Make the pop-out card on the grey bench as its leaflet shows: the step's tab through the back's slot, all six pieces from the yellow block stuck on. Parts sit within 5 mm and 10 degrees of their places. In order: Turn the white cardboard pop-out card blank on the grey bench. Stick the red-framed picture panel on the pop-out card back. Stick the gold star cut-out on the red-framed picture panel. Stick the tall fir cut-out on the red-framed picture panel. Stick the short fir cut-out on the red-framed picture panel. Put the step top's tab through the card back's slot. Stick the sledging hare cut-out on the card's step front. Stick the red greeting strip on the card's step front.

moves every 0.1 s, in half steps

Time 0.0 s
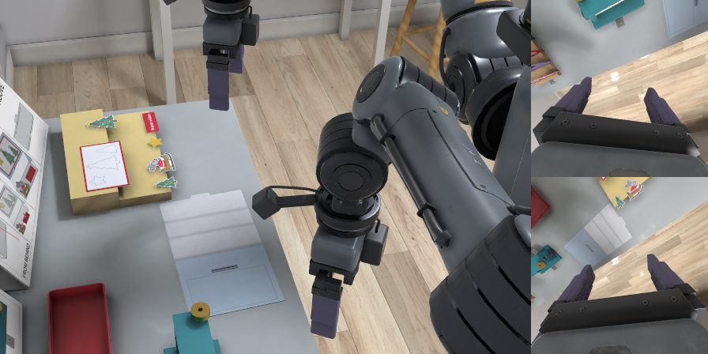C541 R487664496499600500518501598094e556583527 L523674400500600500533500594094e541591329

hold
R500498500 L500498500
R500490500e500490500 L500490500e500490500
R500478500e500478500 L500478500e500478500
R500468500e500468500 L500468500e500468500
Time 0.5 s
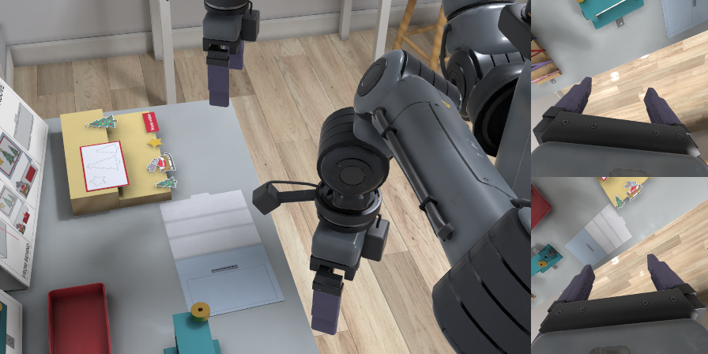C541 R487662496499600500518501598094e556580527 L523671400500600500533500594094e542589329

R500462500e500462500 L500462500e500462500
R500454500e502456499 L500454500e503456500
R500448500e502454496 L500448500e503454500
R500454500e502456499 L500454500e500458500
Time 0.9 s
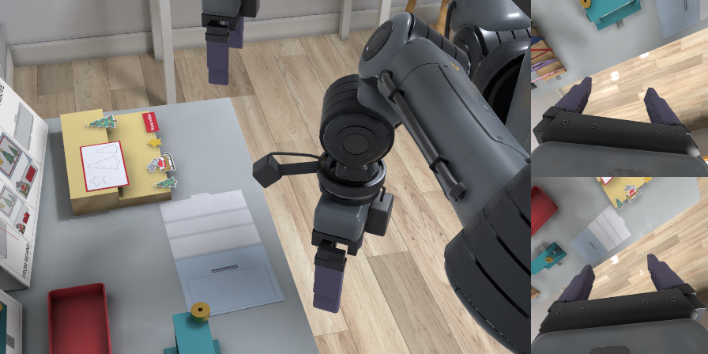C541 R487651496499600500518500598094e557571526 L523661400500600500533500594094e542580329

R500458500e500458500 L500458500e500458500
R500460500e500460500 L500460500e500458500
R500462500e500460500 L500462500e500460500
R500460500e500460500 L500460500e500460500
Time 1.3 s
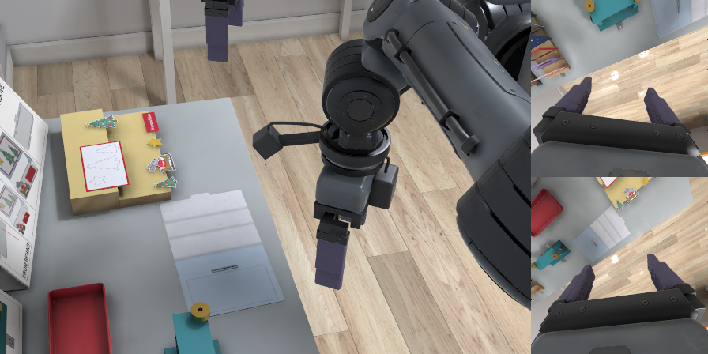C541 R487643496499600500518501598094e557562526 L523653400500600500533500594094e542570329

R500458500e500460500 L500458500e500460500
R498460501e500460500 L500460500e500460500
R500460500e500460500 L500460500e500460500
R500462500e498462501 L500462500e498460501
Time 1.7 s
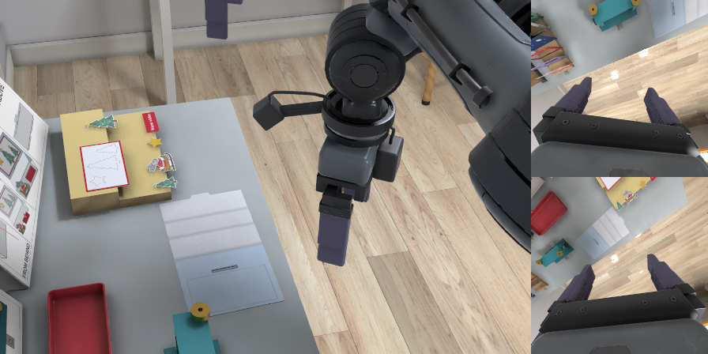C541 R487633496499600500518500598094e557553526 L523643400500600500533500594094e542561329

R500462500e498460501 L500462500e498460501
R500460500e500458500 L500460500e500460500
R500460500e500460500 L500460500e500460500
R500460500e500460500 L500458500e500460500
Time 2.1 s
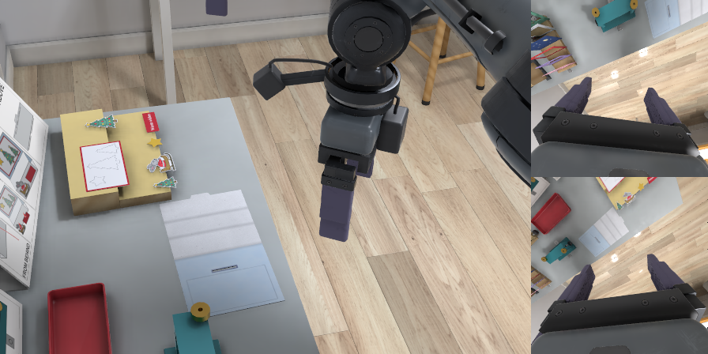C541 R487625496499600500518500598094e557544526 L523635400500600500533500594094e542552329

R500458500e500460500 L500458500e500460500
R500460500e500460500 L500462500e500460500
R500460500e500460500 L500462500e500460500
R500460500e500460500 L500460500e500460500
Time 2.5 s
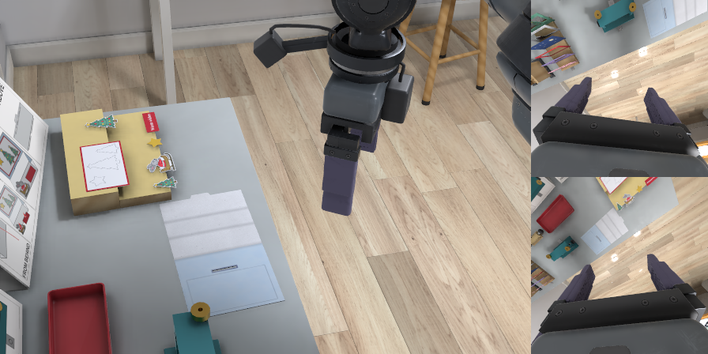C541 R487615496499600500518501598094e557535526 L523625400500600500533500594094e542543329

R500464500e498462501 L500464500e498462501
R500474500e496466505 L500474500e496466501
R500486500e498478504 L500484500e496478501
hold
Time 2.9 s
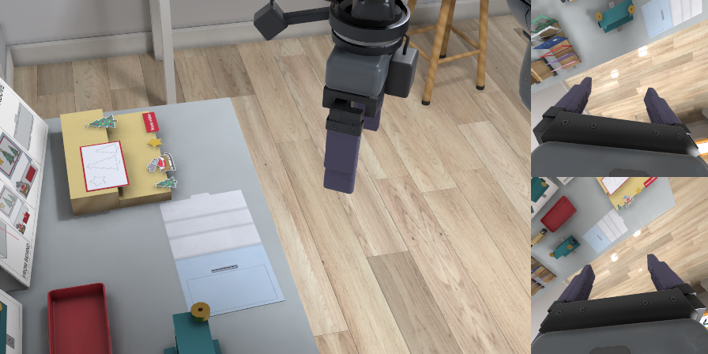C541 R487609496499600500518501598094e556527527 L523619400500600500533500594094e541536329

hold
hold
hold
R500498500
hold
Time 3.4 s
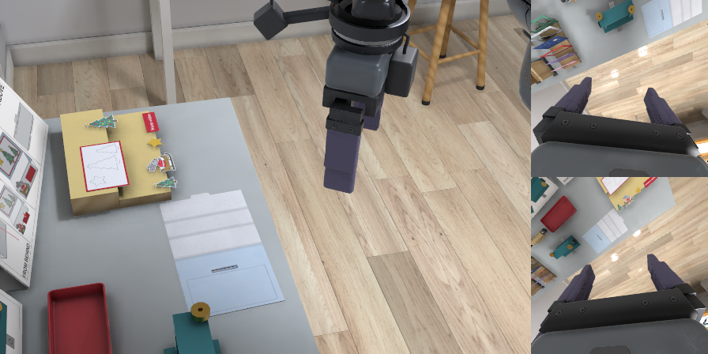C541 R487609496499600500518501598094e556527527 L523619400500600500533500594094e541536329

R500500503
R499502508498500501500
R498506514495500503500
R496510518492500503500
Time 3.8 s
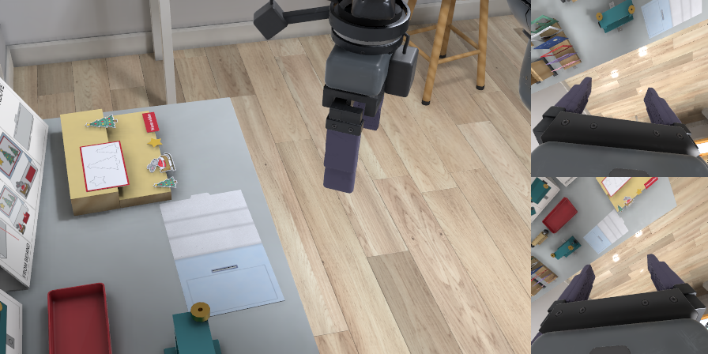C541 R486610499498600497518503598094e557529529 L523619400500600500533500594094e541536329

R495514523491500504500
R495520528489500505500
R496528532487500506500e520532532
R493534532486500508500e520538535
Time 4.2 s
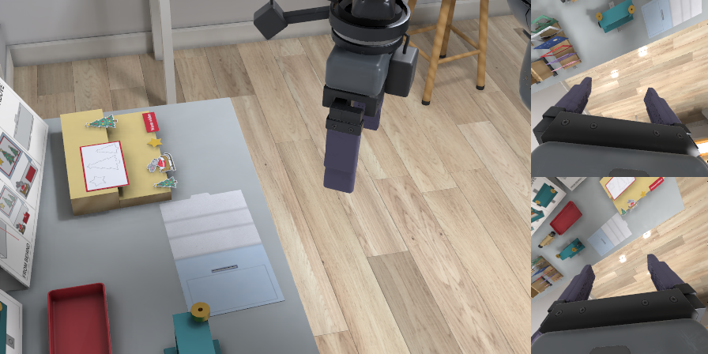C541 R485615505493599488517513598094e561535535 L523618400500600501533500594094e541536329

R494542529486498508500e519550541
R491550526484496509500e517560542
R491558519481496508500e512568541
R490568510481492508500e509576540
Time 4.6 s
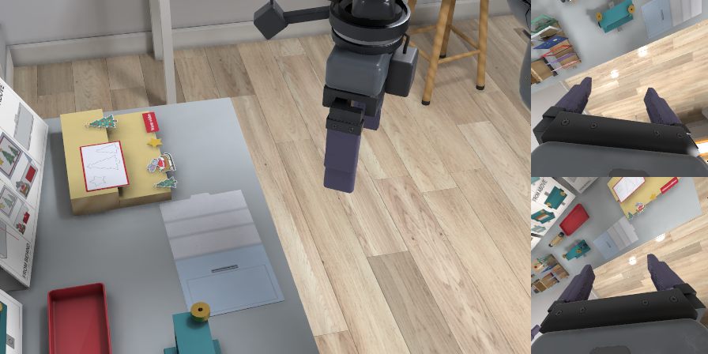C541 R483627510488596474513527595094e564548545 L523618400500600501533500594094e541536329

R488576496483490510500e500582534
R484582482483488510500e494584529
R482586468483484510500e483586522
R483588456483484507500e473588514
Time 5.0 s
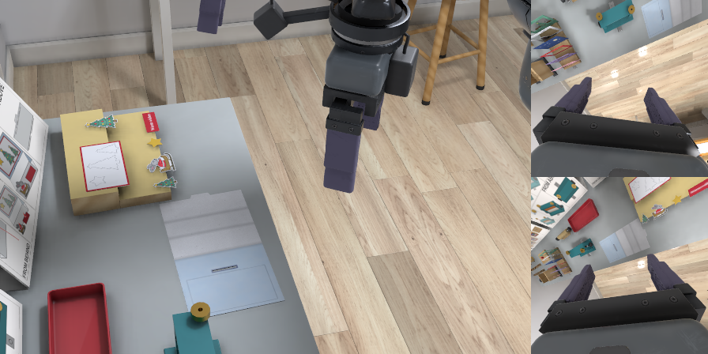C541 R480644507485591462502539592094e563567551 L523618400500600500533500594094e541536329

R488586445487484502500e463584507
R492584440490486500500e458578500
R495582437493486497500e455568492
R496578432495484496500e449562487
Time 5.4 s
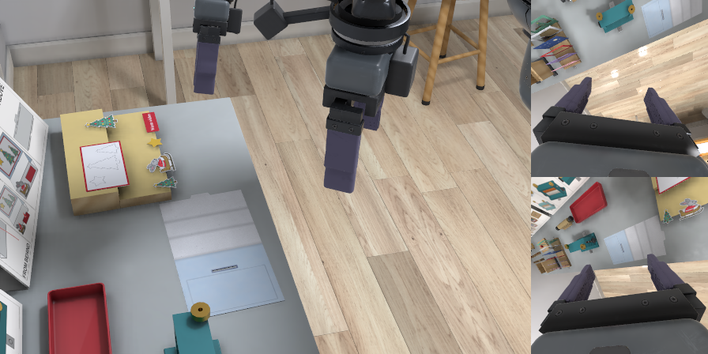C541 R478665491491587452490547588094e554585551 L523619400500600500533500594094e541536329

R501574428499482496500e442556480
R499566427503478498500e434540473
R497558431506476498500e432526467
R498554435510474500500e428522461
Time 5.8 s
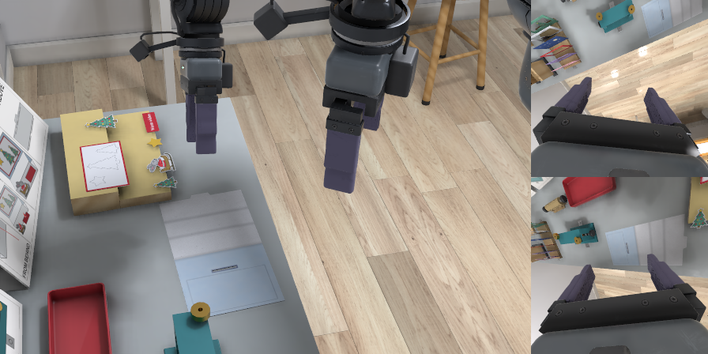C541 R477679476502589454476545586094e539595545 L523619400500600500533500594094e541536329

R497546443513474501500e437514459
R496540456516474501500e434500456
R491532467518474504500e436492455
R487524478519474506500e444486456
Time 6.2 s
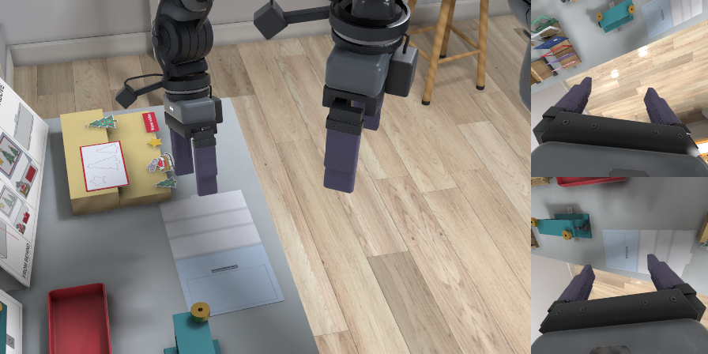C541 R476687467507593464460536584094e525596535 L523618400500600500533500594094e541536329

R486520488520476508500e451482459
R483514497521478509500e458476461
R481508504522480507500e462474461
R478504511520484508500e465468464
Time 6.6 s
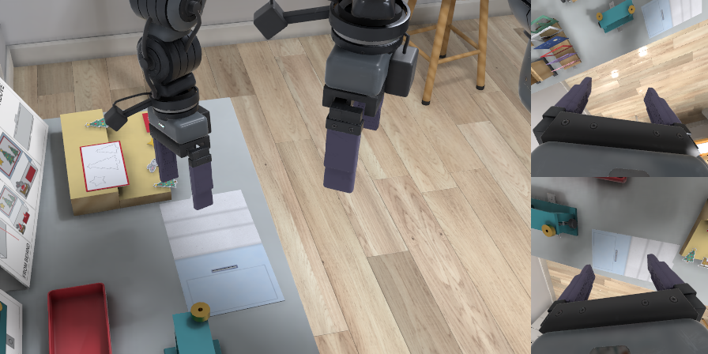C541 R472690466507598481444520580094e515591526 L523618400500600500533500594094e542536329

R478500513519486509500e474468470
R477496516517486507500e478474472
R482496516516488506500e482482478
R482494513512492506500e488484479
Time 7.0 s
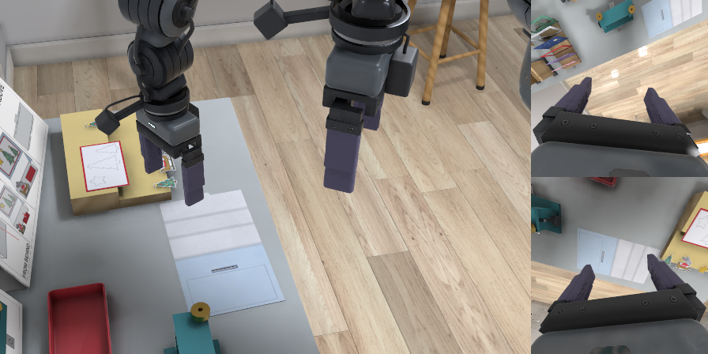C541 R467690470502600496434505575094e510585520 L523619400500600500533500594094e541536329

R485496510508496504500e492486489
R490496507507496503500e493488490
hold
hold
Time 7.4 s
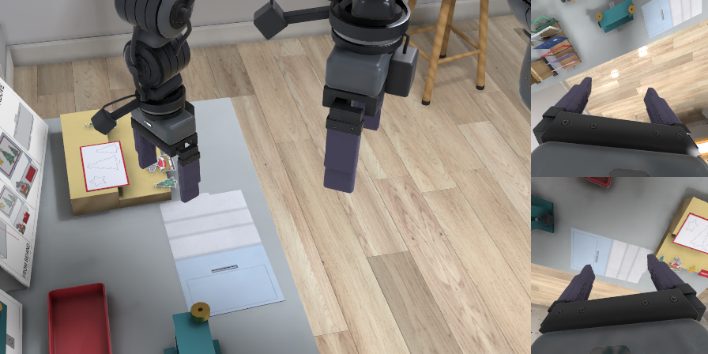C541 R465689471501600500432501574094e508583518 L523618400500600500533500594094e541536329

hold
R500506500500500500496 L484512502511496502460e503508476
R500514500 L463524504525490504460e498528450
R499522498 L445536505539486507460
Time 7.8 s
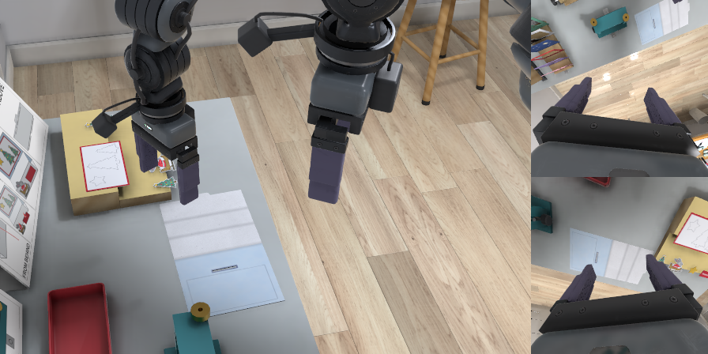C541 R465691471501600499432501574090e508583518 L517622401497599513528488595090e541539324

R500528500 L431544510550484508500
R502532499 L421550510556482507460
R500532500 L417552510561480506472
R500532500 L417556507564480504500
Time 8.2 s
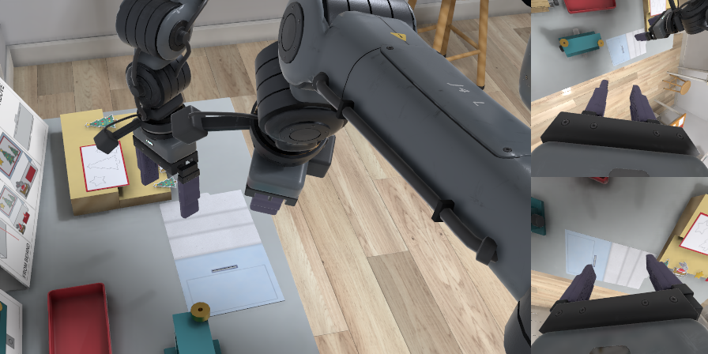C541 R465697471501600500432501574090e507587516 L502632403490587548518455587040e540562303

R500534500 L420558505563482502500
R501534502 L425562504564484501500e529634448
R500534500 L427564505565484498500e526630467
R500534500 L435570502567486497500
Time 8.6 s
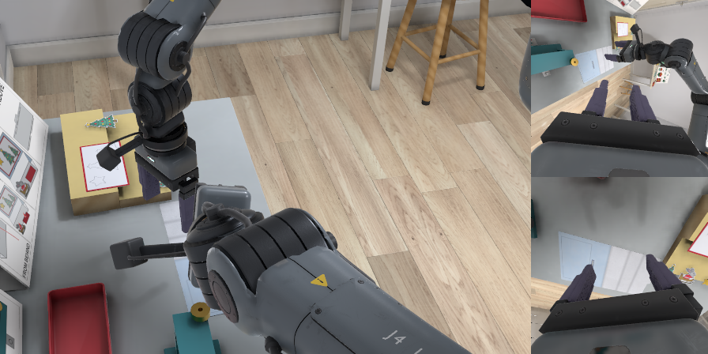C541 R465706471501600500432501574090e506591514 L483647405482551584507415553040e545590291

R501532502 L444572501567488497500
R500530503 L454572501563492495500
R498528501 L461568501557494497500
R500522500e495506489 L473556500545496498500
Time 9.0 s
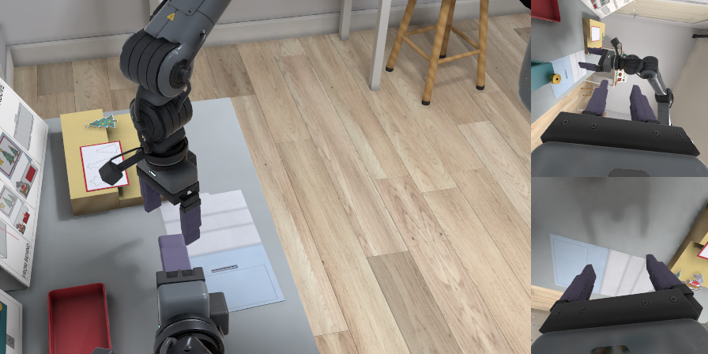C541 R465712471501600500432501574090e505595512 L474663405478511597501401512040e549619296

R500516500 L484542499535498497500
R499508498 L490522500519498499500
hold
hold
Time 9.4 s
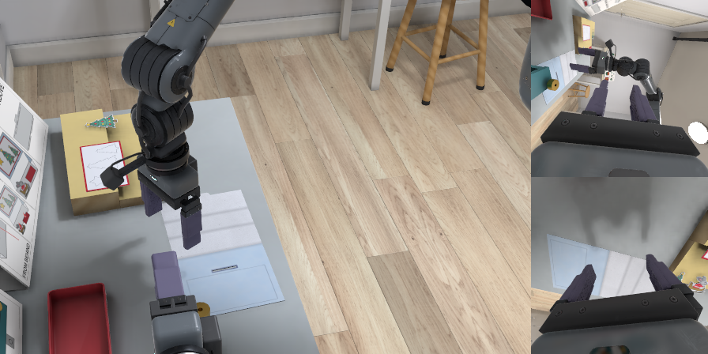C541 R465714471501600499432501574090e504595511 L472667405478500598500400500040e550629302

hold
R501538502
R500570503500502500500
R503564500
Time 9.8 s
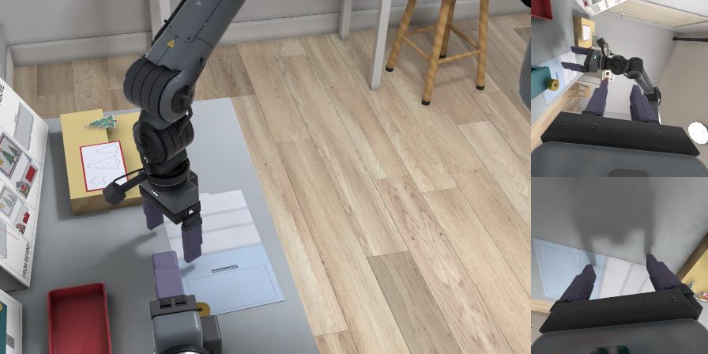C541 R465724471501600500433501574090e503600508 L472667405478500597500400500040e550629302

R502540499498502501500
R509520499498510501500
R523506494500518500500e512518516
R542506490500528500500
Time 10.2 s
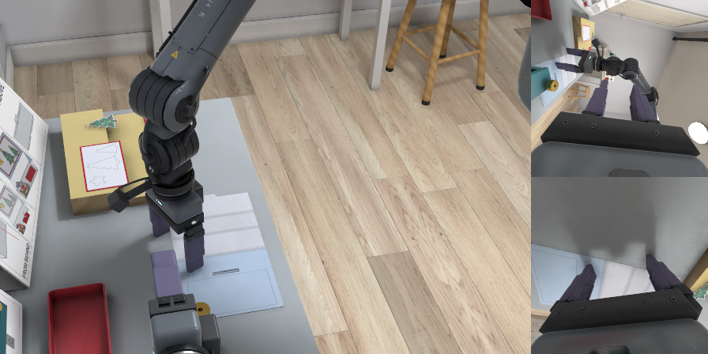C541 R467727471501600499439501579089e504605509 L472666405478500598500400500040e550629302

R554506489500536500500
R558506495500542500500 L502500499
R560506502502544499500
R558506513500546497500
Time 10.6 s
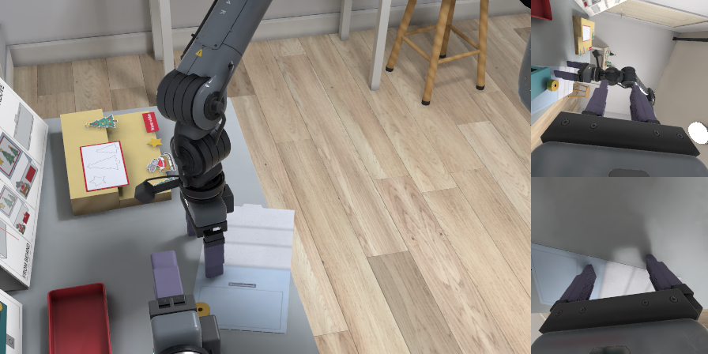C541 R479727469500600498469501595090e509606515 L472666405478500598500400500040e551629302

R552506522499548498500
R546508531502548499500
R547508535500548497500
R540506535499546498500
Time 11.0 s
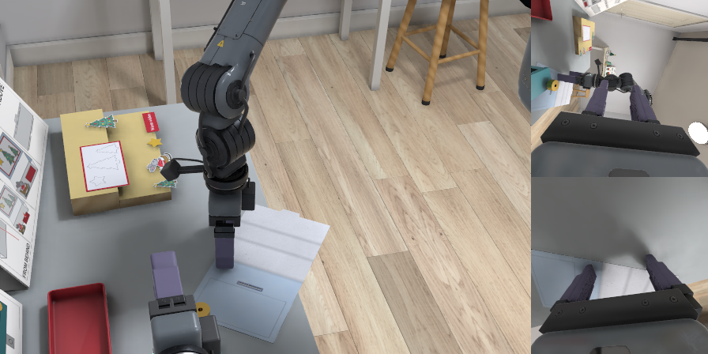C541 R487726475499600498505502600089e515607523 L472666405478500597500400500040e551629302

R537508535500542497500
R531506527500534497500
R524506520499526498500
R514506512500514500500
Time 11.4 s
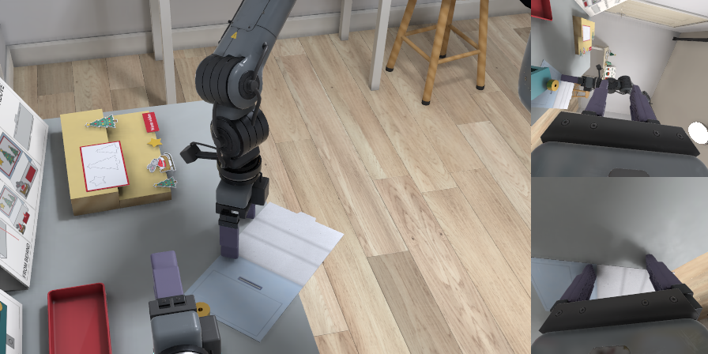C541 R492727480499600499527502596089e520607529 L472666405478500597500400500040e551629302

hold
hold
R503496490499488498500
R497488482499476498500
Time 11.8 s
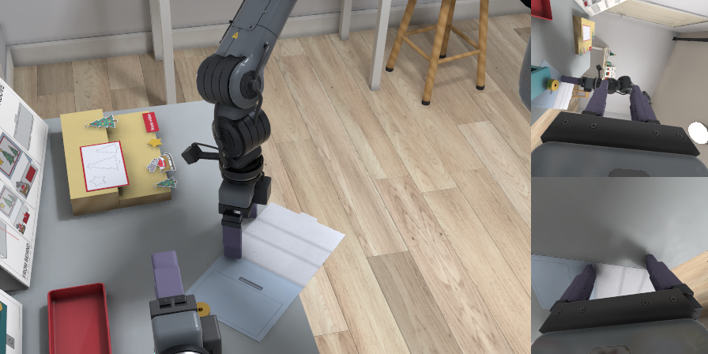C541 R493726480500600499524501597090e520607529 L472666405478500598500400500040e550629302

R489496478500478500500
R490512485500486500500
R496514498500502500500e493504490
R500506510500518500500e500498500
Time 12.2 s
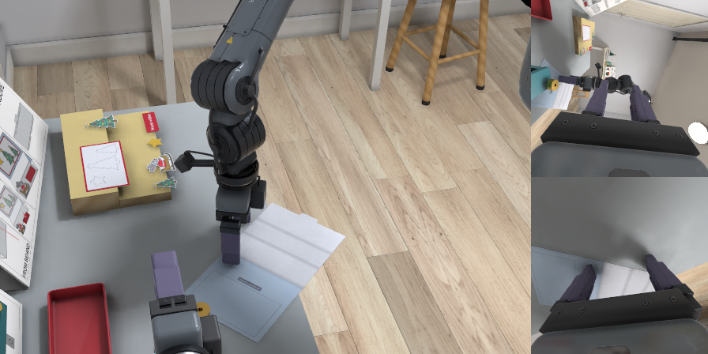C541 R491727477500600499517502599089e518607526 L472666405478500597500400500040e551629302

R503506522500532500500
R510506535500542500500
R522506541500548500500
R531506540499552498500
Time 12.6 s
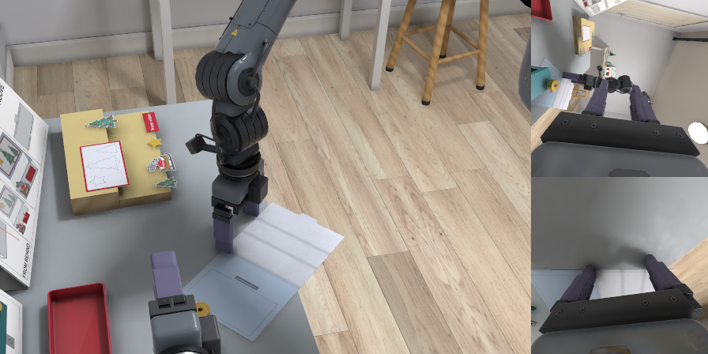C541 R491727482499600499543502590089e521607530 L472666405478500597500400500040e551629302

R539506531499554498500
R542506524500554500500
R550506516499552498500
R556506509499552498500
